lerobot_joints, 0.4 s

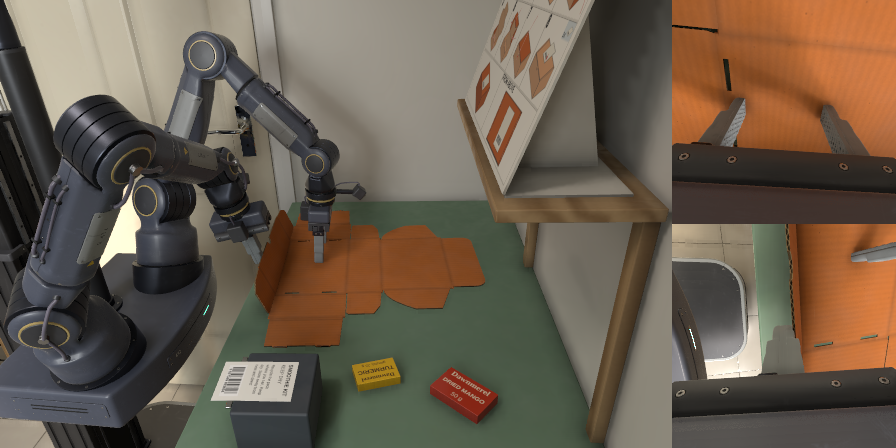R joints -21 39 43 114 -53 53 -1, 304 95 68, 19 17 -97, 97 10 20, 0. L joints -15 27 -18 108 -15 52 15, 410 225 15, -9 -1 -100, 10 -99 0, 79. Torso joints 403. Base. Camera 647 -762 603, -17 87 -46, 99 16 -7
{"right_j1.pos": -21.1, "right_j2.pos": 38.9, "right_j3.pos": 43.2, "right_j4.pos": 114.2, "right_j5.pos": -53.2, "right_j6.pos": 53.1, "right_j7.pos": -0.6, "right_grip.pos": 0, "left_j1.pos": -14.7, "left_j2.pos": 26.6, "left_j3.pos": -17.8, "left_j4.pos": 108.4, "left_j5.pos": -15.0, "left_j6.pos": 51.8, "left_j7.pos": 15.2, "left_grip.pos": 72, "t1.pos": 402.6, "forward.pos": 0.0, "left.pos": 0.0, "turn_left.pos": 0.0}

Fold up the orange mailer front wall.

{"right_j1.pos": -17.9, "right_j2.pos": 44.8, "right_j3.pos": 39.5, "right_j4.pos": 105.3, "right_j5.pos": -55.6, "right_j6.pos": 53.2, "right_j7.pos": -9.3, "right_grip.pos": 0, "left_j1.pos": -14.2, "left_j2.pos": 27.8, "left_j3.pos": -17.7, "left_j4.pos": 108.7, "left_j5.pos": -14.9, "left_j6.pos": 51.0, "left_j7.pos": 14.8, "left_grip.pos": 73, "t1.pos": 401.5, "forward.pos": 0.0, "left.pos": 0.0, "turn_left.pos": 0.0}
